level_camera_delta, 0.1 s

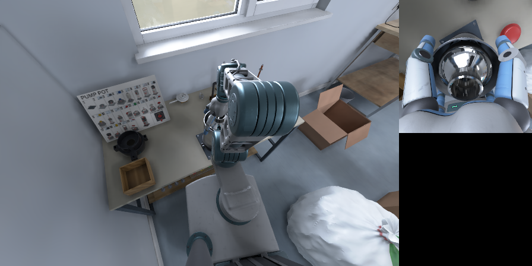R 98 570 435, 0 100 0, 69 0 -72, 160, tips 0 -93 158, 92 0 158, 0 93 158, -92 0 158. Base. Camera 784, 0 84 54, 100 0 0

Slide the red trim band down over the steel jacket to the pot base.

R500493500500500500500t500499499i500500499m500500499r500500499
